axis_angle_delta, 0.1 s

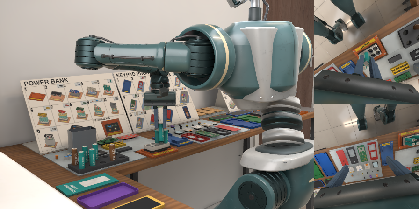R 347 -140 216, 0 0 -100, 0 100 0, 110. L 334 120 102, 0 0 -100, 71 70 0, 17. Base. Camera -625 949 402, 75 -64 -17, -65 -76 -2

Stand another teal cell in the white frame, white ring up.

right position: 0.0 0.0 0.1
left position: 0.5 -0.4 0.0; rotation: 0.72 -0.38 0.58 0.1; gripper: 0.0
base: 0.0 0.0 0.0
